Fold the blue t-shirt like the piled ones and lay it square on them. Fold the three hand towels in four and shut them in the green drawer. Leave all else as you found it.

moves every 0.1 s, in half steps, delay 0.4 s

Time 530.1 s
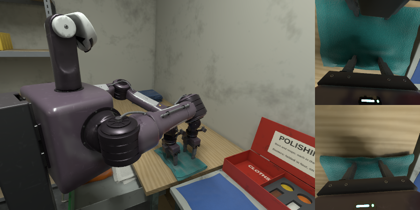C520 R552655452497600499549500413065e533555387 L526655437512599508549501413064e453558456

R499506496499500501496 L499506499499500499495
hold
R497508497500500500500 L497508500
hold
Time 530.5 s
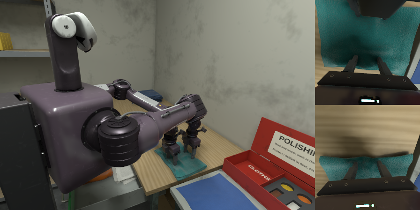C520 R552655452497600499549500413059e533555386 L526655437512599508549501413059e454558456

R497506497500500500494 L497506500499500501495
hold
R497508497 L499508499
hold
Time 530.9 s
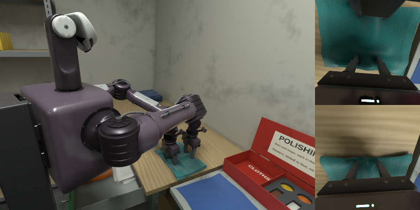C520 R552656452497600499549500413055e533556387 L526655437513599507549500413055e453558456

R497508497500500500496 L499508499500500500494
hold
hold
hold
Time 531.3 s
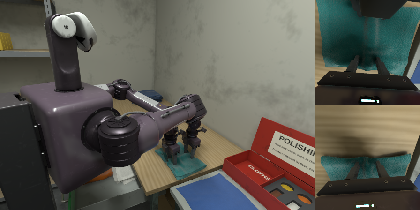C520 R552656452497600499549500413049e533555387 L526655437512599507549500413050e453558456

R499508496499500501494 L496506498499502499496
hold
L499508499500500500500
hold
R497508494500500500495 L497508497500500500494
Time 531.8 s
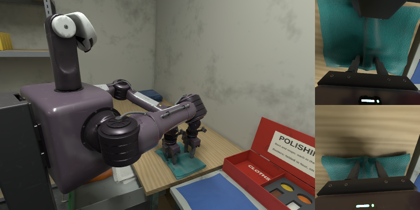C520 R552656452498600499549500413046e533555386 L526655437512599507549500413045e454558456

hold
R497508497
hold
R497508497500500500494 L497508500499500501496
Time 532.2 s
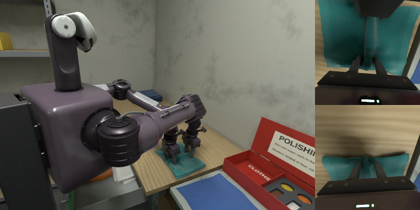C520 R552655452497600498549500413041e532556387 L526655437512599507549500413041e454558456

hold
hold
hold
R499508496499500501495 L496508498499500499494
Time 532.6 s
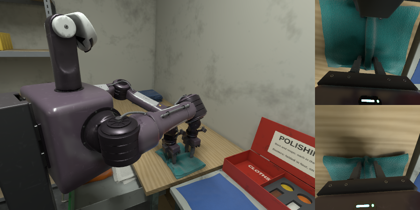C520 R552655452498600499549500413036e533555387 L526655437513599508549501413035e454558456

hold
R497506497
hold
R497508497500500500494 L496508498499500501494
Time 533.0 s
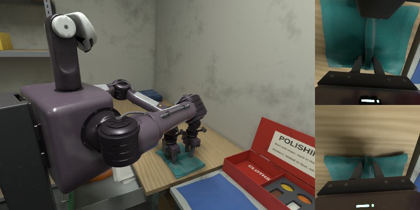C520 R552655452498600499549500413027e533555386 L526655437512599507549500413027e454558456

hold
L497510497500500500500
L497508497
R497508494499500501494 L497508497500500500495
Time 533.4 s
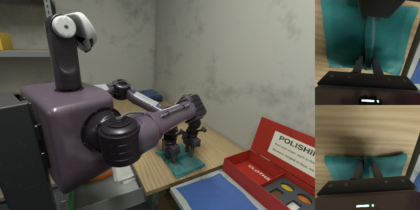C520 R552655452497600498549500413023e532555387 L526655437513599507549500413022e453558456

hold
hold
hold
R499508496500500500494 L497508497499500501494
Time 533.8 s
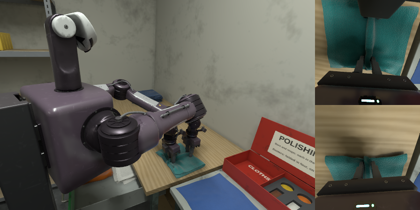C520 R552655452498600498549500413018e532555387 L526655437513599507549500413018e453558456

hold
hold
hold
R497510497500500500493 L497510497500500500492
R497510497500500500493 L497510497500500500492
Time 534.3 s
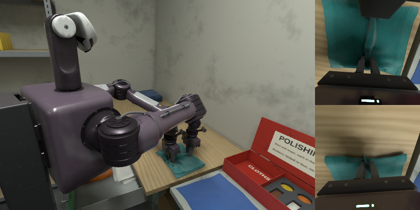C520 R552655452498600498549500413015e532555387 L526655437512599507549500413015e453558456

L497508497497500500496
R499510496
L497510497
L497510497500500500490
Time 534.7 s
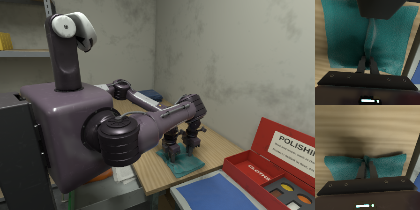C520 R552655452498600499549500413011e533555387 L526655437512599508549501413012e454558456

R499508496
hold
hold
hold
L496508496499500501494
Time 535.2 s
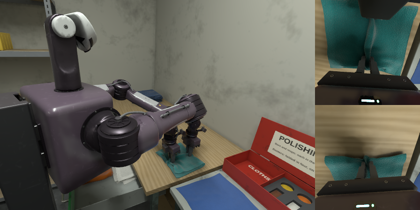C520 R552655452498600499549500413011e533555386 L526655437513599507549500413013e453558456

L497510497499500501494
L497510497500500500494
hold
R499510496
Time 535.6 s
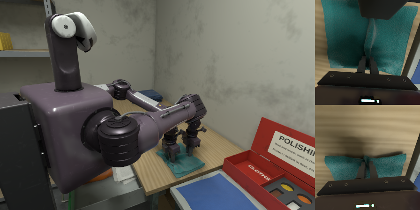C520 R552655452498600499549500413011e533555386 L526655437513599507549500413011e453558456

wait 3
R499508496
hold
hold
R499510496
hold
hold
R499508496499500501500 L497512497
hold
R499510496 L497510497
hold
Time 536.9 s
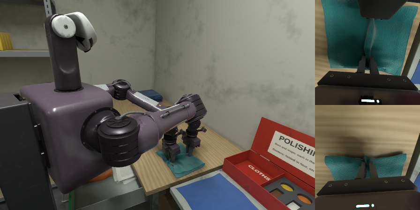C520 R552655452498600499549500413011e533555386 L526655437513599507549500413011e453558456

hold
hold
hold
R499508496
hold
hold
hold
hold
hold
R499510496
hold
R499508496
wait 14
R499510496500500500495
hold
R499508496
hold
R499508496499500501495
